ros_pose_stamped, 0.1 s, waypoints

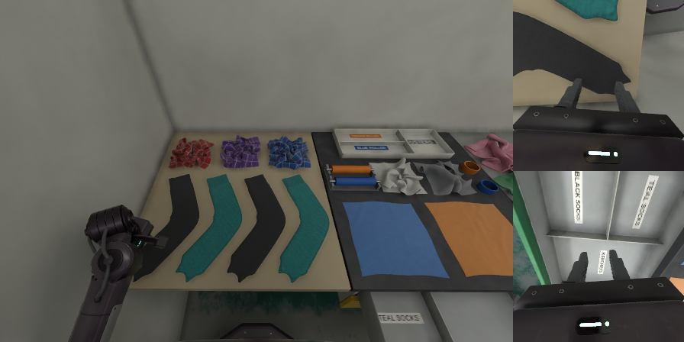R 85 -504 863, 3 -17 -98, 98 18 0, 36. L 356 320 858, 9 11 -99, -97 23 -6, 56. Base. Head 0 49. Camera 129 -1 1466, 66 0 -75, 0 -100 0
right_pose: {position: {x: 0.0849, y: -0.5043, z: 0.8625}, orientation: {x: 0.639, y: 0.765, z: -0.056, w: 0.066}}
right_gripper: {position: 0.0358}
left_pose: {position: {x: 0.3555, y: 0.3201, z: 0.8577}, orientation: {x: -0.621, y: 0.781, z: 0.017, w: 0.069}}
left_gripper: {position: 0.0556}
base: {forward: 0.0000, left: 0.0000, turn_left: 0.000}
head: {pan: 0.001, tilt: 0.849}

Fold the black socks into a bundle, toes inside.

right_pose: {position: {x: 0.0851, y: -0.5047, z: 0.8626}, orientation: {x: 0.641, y: 0.762, z: -0.052, w: 0.068}}
left_pose: {position: {x: 0.3532, y: 0.3330, z: 0.8380}, orientation: {x: -0.606, y: 0.793, z: 0.040, w: 0.058}}
base: {forward: -0.0001, left: 0.0000, turn_left: 0.000}
head: {pan: -0.006, tilt: 0.849}
